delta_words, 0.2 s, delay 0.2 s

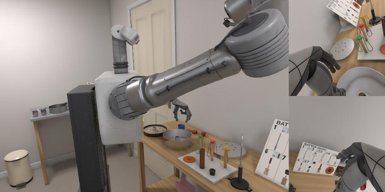R 424 72 718, 0 100 0, 100 0 8, 104, tips 9 -10 133, 25 112 135, 7 113 135, -11 113 131. L 231 466 1274, 0 100 0, -94 0 34, 49, tips 13 -18 134, 26 -84 135, 7 -84 135, -11 -43 72. Base. Camera 643, -1 22 98, 100 5 0

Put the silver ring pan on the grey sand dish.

R right 0 tipaway 0 L left 32 down 79 near 3 cw 5 close 1t500500500i500499500m500500500r500500500 B500500500
